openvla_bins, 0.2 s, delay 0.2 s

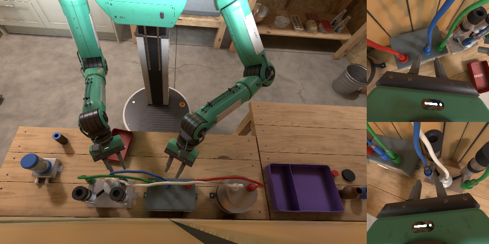R -250 178 728, 26 88 40, -89 38 -27, 35. L -40 187 718, -37 84 40, -87 -46 16, 36. Base. Camera 880, 7 -45 -89

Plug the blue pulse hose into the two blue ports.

121 99 130 128 128 128 91 137 100 131 128 128 128 90 128 128 128
